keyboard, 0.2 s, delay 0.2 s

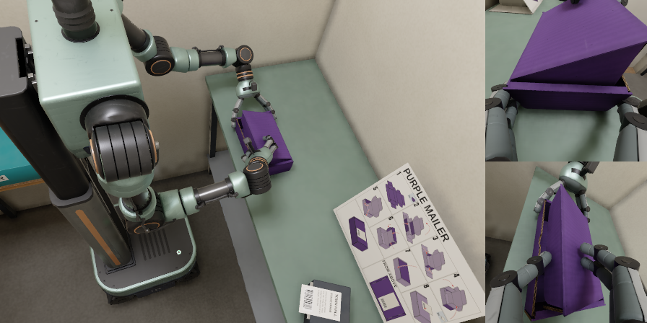R 156 1031 661, 12 57 82, 80 -54 26, 41, tips 0 -30 146, 12 28 147, -12 28 146. L 147 1099 816, 25 57 -78, -95 0 -31, 126, tips 0 78 143, 12 -77 145, -12 -73 147. Base. Camera 1136, 8 86 50, 100 -10 0

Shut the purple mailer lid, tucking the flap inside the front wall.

R> a3 f1 k1 j3 x2 thumb 0 1 0 L> x6
